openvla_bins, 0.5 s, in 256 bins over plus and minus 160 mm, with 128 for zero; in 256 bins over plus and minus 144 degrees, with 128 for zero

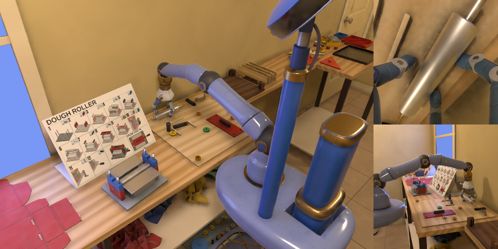R -114 -69 1625, -3 79 62, -65 -49 59, 64, tips 0 -40 147, 34 20 146, -34 20 146. Base. Camera 909, -1 -82 -58

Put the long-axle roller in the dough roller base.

128 128 128 128 128 128 81 128 133 127 123 125 127 133 125 127 128 128 128
